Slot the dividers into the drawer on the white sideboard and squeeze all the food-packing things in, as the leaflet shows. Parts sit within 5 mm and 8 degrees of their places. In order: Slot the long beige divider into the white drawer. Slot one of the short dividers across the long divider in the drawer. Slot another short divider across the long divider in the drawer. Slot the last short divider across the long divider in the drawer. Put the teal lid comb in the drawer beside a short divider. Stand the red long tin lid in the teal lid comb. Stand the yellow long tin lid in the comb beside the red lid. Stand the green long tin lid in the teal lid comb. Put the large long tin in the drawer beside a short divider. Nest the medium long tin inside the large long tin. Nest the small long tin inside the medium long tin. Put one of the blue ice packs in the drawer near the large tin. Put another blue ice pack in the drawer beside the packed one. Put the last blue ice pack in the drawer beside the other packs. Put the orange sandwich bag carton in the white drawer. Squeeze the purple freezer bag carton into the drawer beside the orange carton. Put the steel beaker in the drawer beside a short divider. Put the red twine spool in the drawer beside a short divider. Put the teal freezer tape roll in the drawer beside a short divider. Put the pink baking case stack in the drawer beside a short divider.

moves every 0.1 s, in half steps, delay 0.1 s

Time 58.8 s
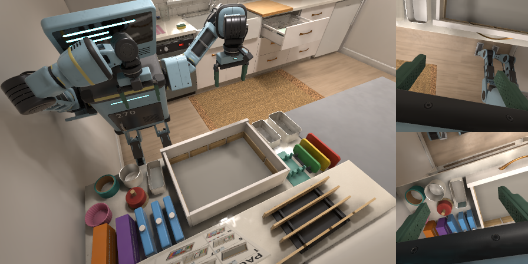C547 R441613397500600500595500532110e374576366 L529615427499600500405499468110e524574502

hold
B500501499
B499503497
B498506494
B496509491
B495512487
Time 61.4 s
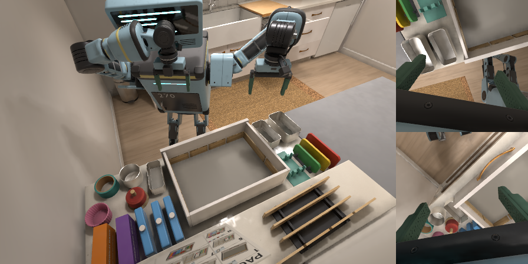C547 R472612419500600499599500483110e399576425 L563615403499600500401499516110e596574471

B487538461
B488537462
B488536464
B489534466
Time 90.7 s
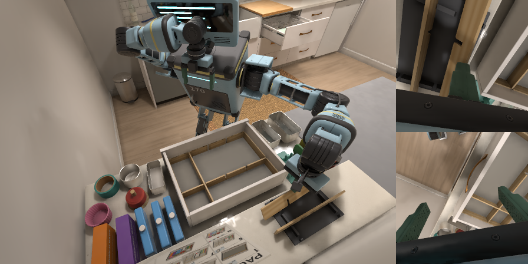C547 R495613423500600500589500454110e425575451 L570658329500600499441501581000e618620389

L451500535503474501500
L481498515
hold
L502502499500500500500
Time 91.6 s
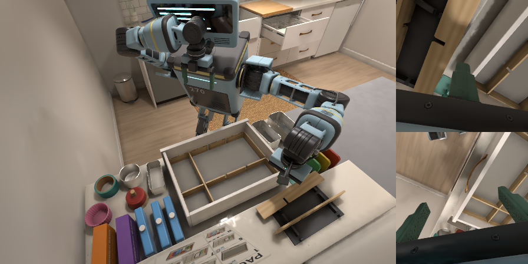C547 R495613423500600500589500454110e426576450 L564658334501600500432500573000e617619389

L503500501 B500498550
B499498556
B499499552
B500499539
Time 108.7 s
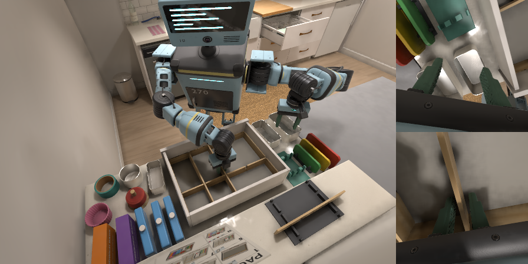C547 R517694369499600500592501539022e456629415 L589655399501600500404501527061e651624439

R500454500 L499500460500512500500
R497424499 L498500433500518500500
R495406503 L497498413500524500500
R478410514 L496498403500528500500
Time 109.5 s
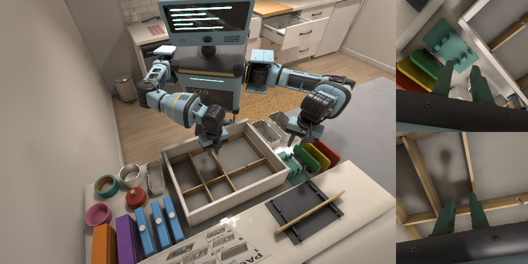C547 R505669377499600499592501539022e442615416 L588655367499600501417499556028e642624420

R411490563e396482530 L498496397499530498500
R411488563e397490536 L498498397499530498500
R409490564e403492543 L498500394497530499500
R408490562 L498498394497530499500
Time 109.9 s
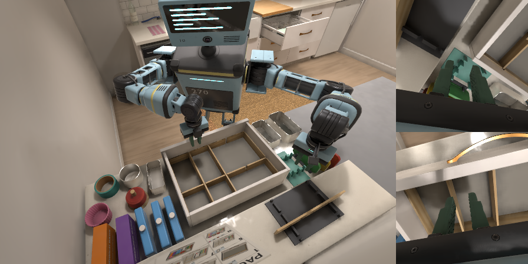C547 R484666392500600499592501539022e414611424 L587655342500600501433499575028e628622404

R408486562 L497494395497530499500
R415496561 L497502404500528500500
R427490550 L498496415498524501500
R434492546 L499496426497520499500
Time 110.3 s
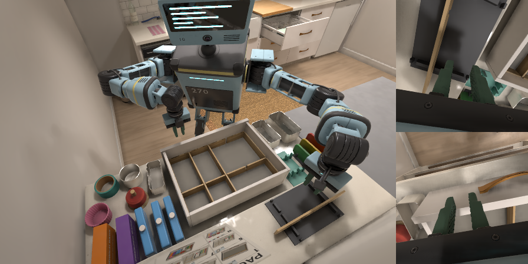C547 R467664403500600499592501539022e400610433 L586654323499600501448499585028e615619395

R429490549e440498561 L500504441497516499500
R419488556e431498579 L498516454497514499500
R413488562e429504592 L498516471
R410484561e433508601 L500502487
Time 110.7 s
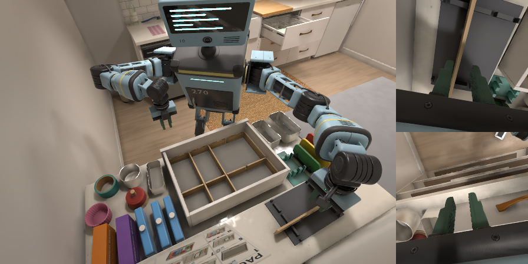C547 R451662414500600499592501539022e385611447 L585657312500600501458499591028e598618387

R411488563e440516604 L502502499499500498500
R411488563e449518613
R412488560e459516615 L500500500
R410488561
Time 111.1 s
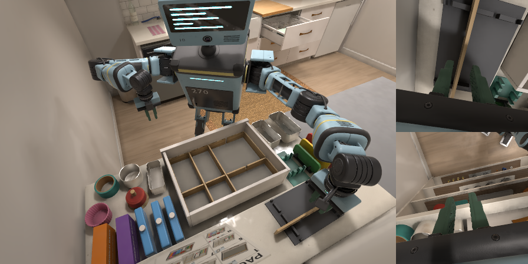C547 R430659430500600499592500539022e370614477 L585657311500600500459500591028e596617386

R410488561
R410488561
R415488557
R423490552
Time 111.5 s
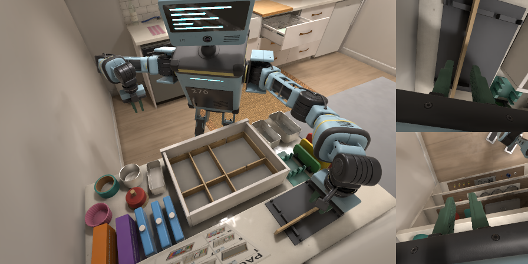C547 R413656441500600500592500539022e367619497 L585657311500600500459500591028e596617386

R440492541
R458494527
R476496515
hold
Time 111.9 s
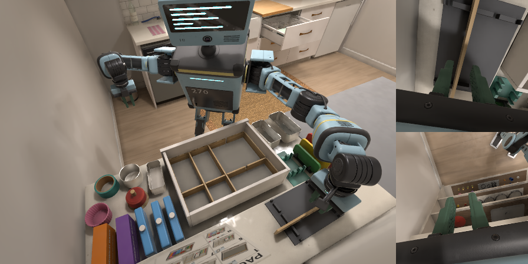C547 R401655450500600500592500539022e368624515 L585657311500600500459500591028e596617386

hold
R499500498
hold
L500506500
L500524500
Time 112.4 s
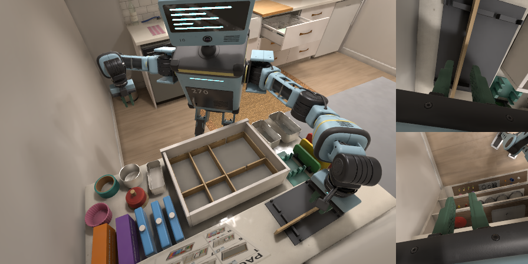C547 R401655450500600500592500539022e368624515 L585657311500600500459500591028e596617386

L500540500
L500548500
L500548500
L500544500
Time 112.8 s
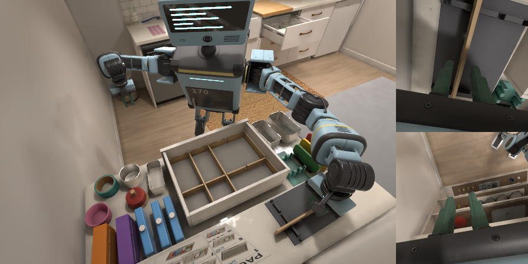C547 R401655450500600500592500539022e368624515 L585665311500600500459500591028e599622387

L500534500
hold
L500504500
L500500500500500500472
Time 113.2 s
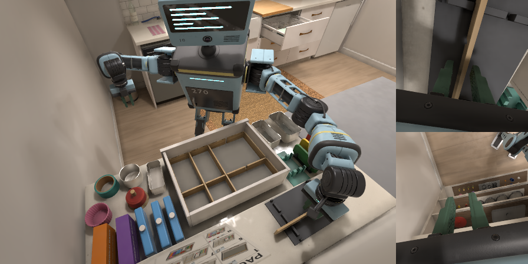C547 R401655450500600500592500539022e368624515 L585671311500600500459500591028e599625387

L500500500
hold
hold
hold
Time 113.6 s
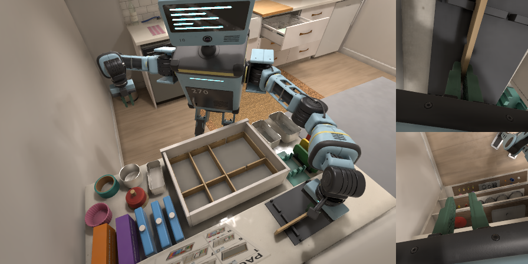C547 R401655450500600500592500539022e368624515 L585671311500600500459500591005e599625387

L498478501
L497450504
L489438517500494500500
L478446535500482500500e538480516
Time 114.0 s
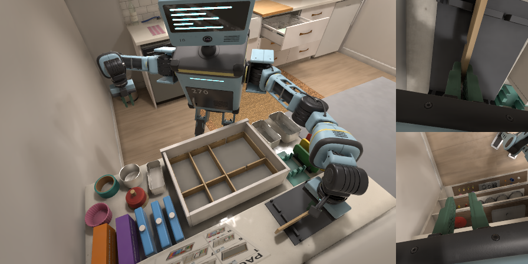C547 R401655450500600500592500539022e368624515 L585666311500600500459500591005e599622387

L466466552500472500500e556490525
L458484565501468502500e556504525
L452496573501464502500
L451498574501462502500
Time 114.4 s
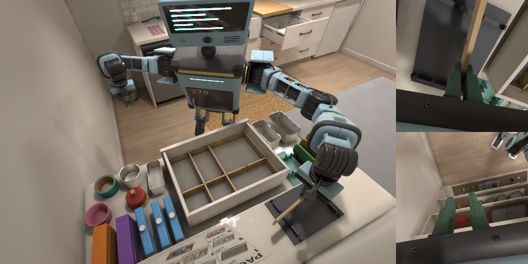C547 R401655450500600500592500539022e368625514 L578658322501600499443501582005e609621391

L451504574503462501500
L449500575503464501500
L449500575503464501500
L451500574501462502500
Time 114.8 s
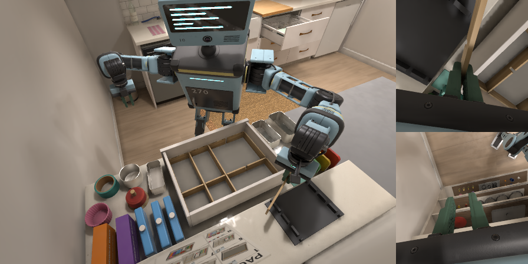C547 R401655450500600500592500539022e368624515 L568658337500600499423501564005e617623395

L451500574501462502500e514498509
L449500575501464502500
L449500575502464499500
L451500574502462499500
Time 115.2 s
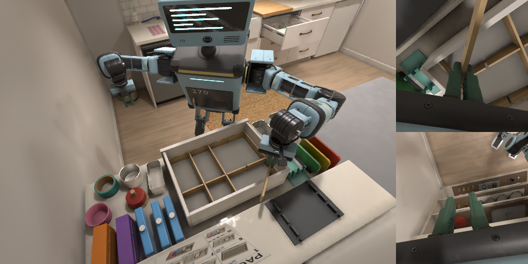C547 R401655450500600500592500539022e368625514 L558658354500600499408500540005e620623397

L449500575503462501500
L451500574501464502500
L454506567500464500500
L462514556500466500500
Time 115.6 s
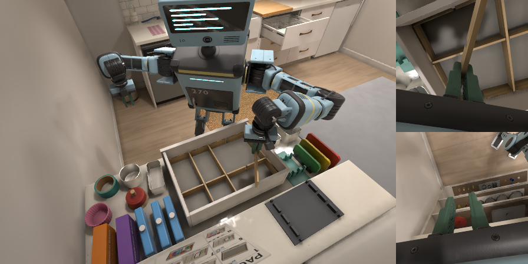C547 R401655450500600500592500539022e368625514 L548658370500600499401500514005e618623396

L471530543501476502500
L481548528501488502500e497512499
L490564515
L496568505
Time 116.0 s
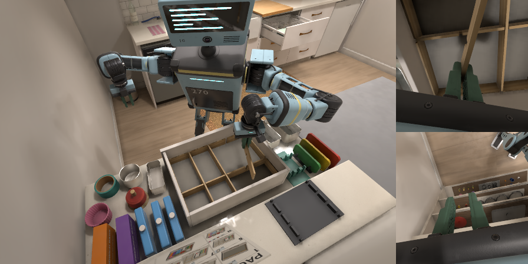C547 R401655450500600500592500539022e368624514 L541664379500600500400500496005e616625395

L500566500
L500556500
L500536500
L500514500
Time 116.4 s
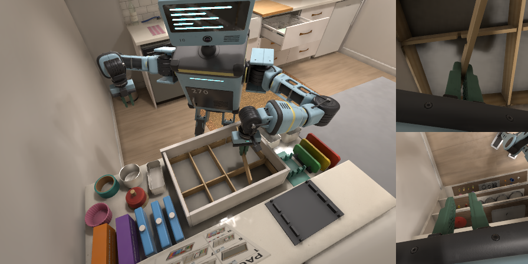C547 R401655450500600500592500539022e368624515 L541679380500600500400500495005e617632396

hold
hold
L500498500500490500500
L500498500500480500500
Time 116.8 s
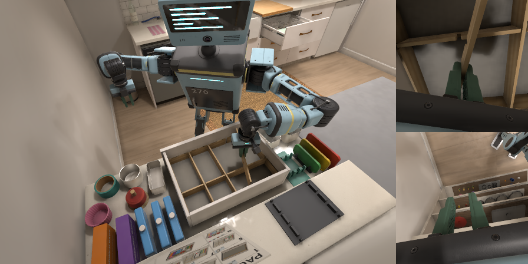C547 R401655450500600500592500539022e368624515 L541680380499600500400499495005e617632396

L500500500500474500500
L500500500500470500500
L500500500500468500500
L500500500500472500500
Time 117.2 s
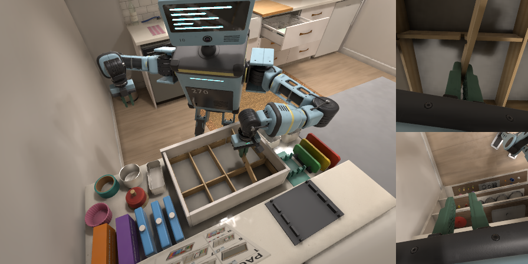C547 R401655450500600500592500539022e368624515 L541680380500600500403499477005e617632396

L500504500500480500500
L500506500500486500500
L500514500
L500520500e503502501
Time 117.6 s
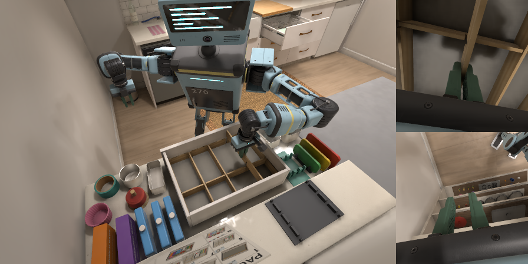C547 R401655450500600500592500539022e368624515 L541681380500600500408499462005e617633396

L500524500
L501524502500502500500
L500532500
L500540500
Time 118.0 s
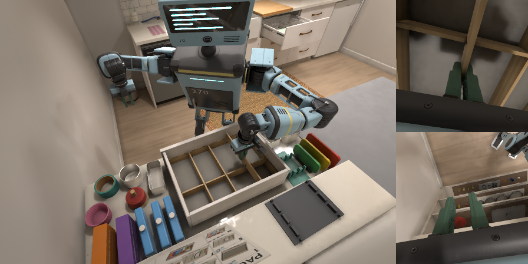C547 R401655450500600500592500539022e368624514 L541685380500600500408499461005e617634396

L500542500
L500540500
L500524500
L498508501
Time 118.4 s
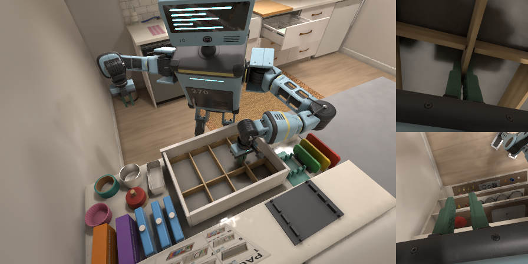C547 R401655450500600500592500539022e368624514 L541694380499600500408499462005e617638397

hold
hold
L498504501500500500517
hold
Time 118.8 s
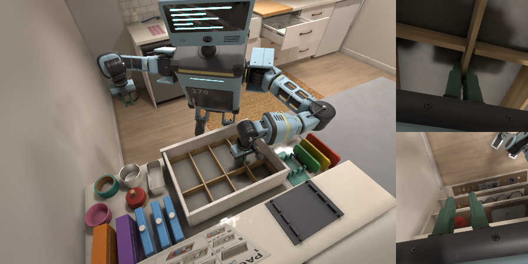C547 R401655450500600500592500539022e368624514 L541695380499600500408499462006e617639397

L500502500
hold
L500482500
L500452500
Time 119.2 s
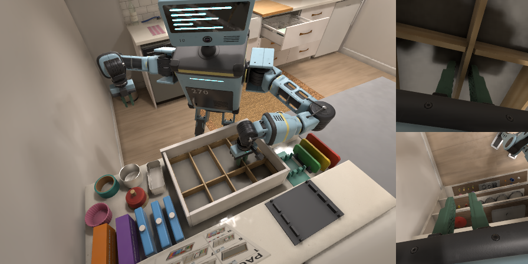C547 R401655450500600500592500539022e368624514 L541695380500600500408500462022e617639397

L500420500e500462496
L502400499e499452494
L512404496500506500512e504456500
L526430493502516499500e516470509
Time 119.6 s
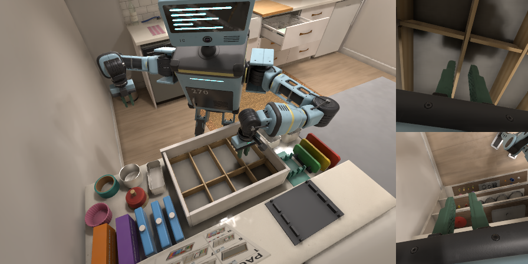C547 R401655450500600500592500539022e368625514 L541677380500600499407499462022e617632396

L537456489500526500500
L541480487500534500500
L544492488500538500500
L545498487502538499500
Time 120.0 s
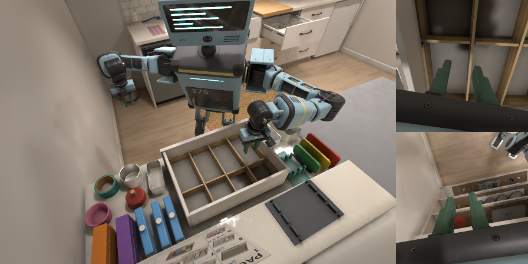C547 R401655450500600500592500539022e368624515 L550669377499600500401499486034e624627400

L547500486500538500500
L549500485500538500500
L550500487500538500500
L550500487500540500500
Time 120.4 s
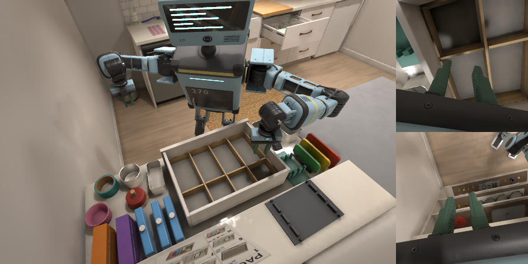C547 R401655450500600500592500539022e368624515 L559669375499600500401499511034e629628405

L550500487500540500500
L549500485499538498500
L549500485499538498500
L549500485500540500500
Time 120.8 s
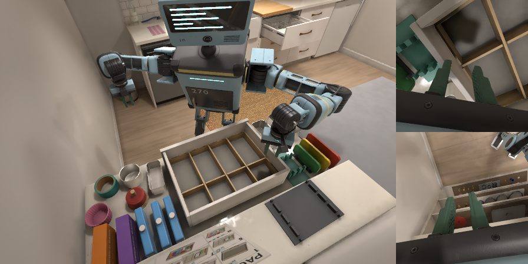C547 R401655450500600500592500539022e368624515 L570669372500600500408500539034e635628411

L550500487500540500500
L550500487500540500500
L549500485500538500500
L549500485500538500500
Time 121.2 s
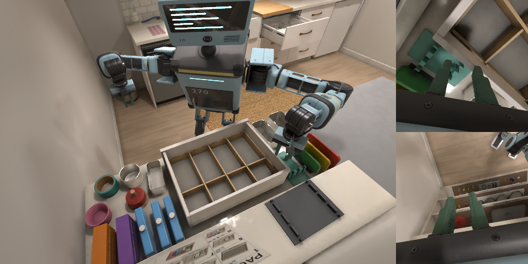C547 R401655450500600500592500539022e368624515 L580669369500600500423499564034e639628417

L547500486499538498500
L547502486499540498500
L544506488500540500500
L537512489500538500500
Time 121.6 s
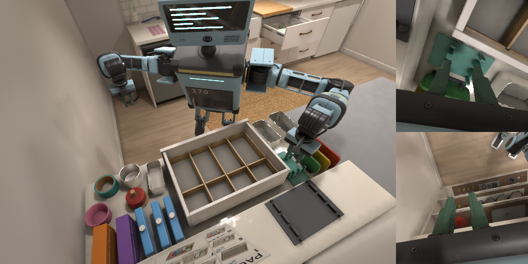C547 R401655450500600500592500539022e368624515 L592669365500600500448500585034e643628422

L531528490500530500500
L526552493500516500500
L518564495
L508564498
